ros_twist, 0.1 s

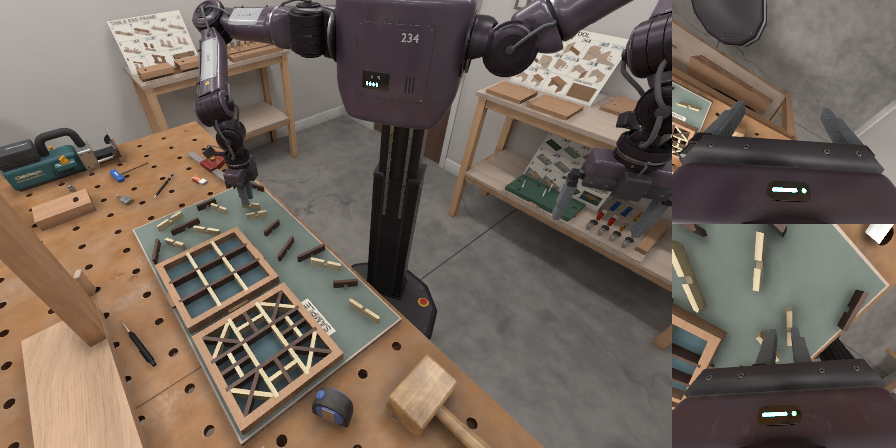R 261 -376 58, 0 0 -100, -98 -19 0, 20. L 328 432 291, 0 0 -100, 0 100 0, 110. Base. Camera 906 192 702, -67 -29 -68, -38 92 -2

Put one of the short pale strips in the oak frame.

right_twist: {linear: {x: -0.019, y: -0.001, z: -0.018}, angular: {x: 0.00, y: 0.01, z: -0.11}}
right_gripper: {position: 0.020}
left_twist: {linear: {x: 0.000, y: 0.000, z: 0.000}, angular: {x: 0.00, y: 0.00, z: 0.00}}
left_gripper: {position: 0.110}
cmd_vel: {linear: {x: 0.000, y: 0.000}, angular: {z: 0.00}}
